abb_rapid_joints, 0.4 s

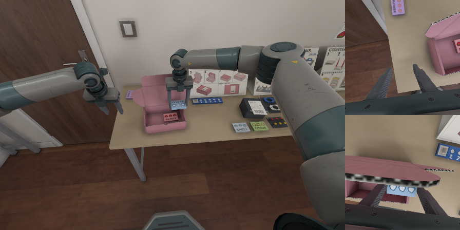R joints 92 19 -105 78 -85 77 -125, 690 -89 120, 0 0 -100, 5 -100 0, 82. L joints 82 47 -87 109 71 -82 61, 639 247 145, 25 0 -97, -4 -100 -1, 62. Torso joints 734. Base. Head -5 48. Camera 135 -6 657, 66 -6 -75, -9 -100 0
T_ROB_R: MoveAbsJ [92.1,19.3,-104.7,78.5,-85.4,76.7,-124.7], vmax, fine, tool0;
T_ROB_R: g_MoveTo 82.4;
T_ROB_L: MoveAbsJ [81.9,46.7,-86.9,109.2,70.9,-82.5,61.1], vmax, fine, tool0;
T_ROB_L: g_MoveTo 62.3;
Set_torso [734.2];
Set_base [0.0,0.0,0.0];
Set_head [-5.1,48.0];

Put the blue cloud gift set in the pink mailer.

T_ROB_R: MoveAbsJ [87.6,13.7,-105.6,73.9,-88.0,73.6,-124.4], vmax, fine, tool0;
T_ROB_R: g_MoveTo 72.7;
Set_base [-0.1,0.0,0.0];
